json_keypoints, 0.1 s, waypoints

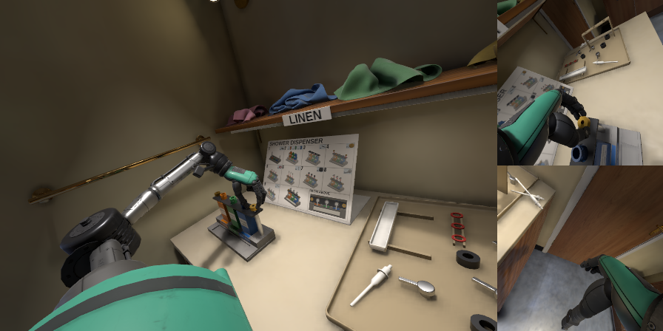R 447 -216 94, 0 0 -100, 100 1 0, 96, tips 15 -12 123, 21 106 124, 4 106 125, -13 107 122, -28 104 102. L 338 610 154, 2 0 -100, -78 62 -1, 19, tips 17 -29 125, 23 -63 125, 7 -63 125, -10 -43 56, -22 -42 51. Base. Head 67 9. Camera 176 86 438, 32 91 -27, 88 -39 -27
{"right": {"points": [446.9, -216.3, 214.1, 389.0, -216.7, 94.0, 505.0, -215.7, 94.1], "thumb": [15.0, -12.0, 123.1], "index": [21.1, 105.6, 124.2], "middle": [4.0, 106.3, 125.3], "ring": [-12.5, 106.7, 121.6], "little": [-28.1, 104.4, 102.2]}, "left": {"points": [335.6, 610.5, 273.7, 322.2, 622.4, 153.4, 352.8, 598.0, 154.0], "thumb": [17.0, -28.8, 124.7], "index": [23.3, -62.6, 125.1], "middle": [6.9, -63.2, 125.3], "ring": [-10.1, -43.2, 55.9], "little": [-22.0, -41.9, 50.6]}, "base": [0.0, 0.0, 0.000], "head": [1.169, 0.166]}

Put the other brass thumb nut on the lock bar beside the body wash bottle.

{"right": {"points": [447.1, -216.9, 213.8, 389.0, -216.9, 93.8, 505.0, -216.9, 93.8]}, "left": {"points": [336.8, 609.9, 274.3, 333.2, 620.2, 154.1, 343.3, 597.3, 154.5], "thumb": [16.4, -31.2, 124.2], "index": [23.3, -62.6, 124.6], "middle": [6.8, -62.6, 124.7], "ring": [-10.2, -43.4, 55.8], "little": [-21.6, -41.9, 50.5]}, "base": [0.0, 0.0, 0.001], "head": [1.157, 0.174]}
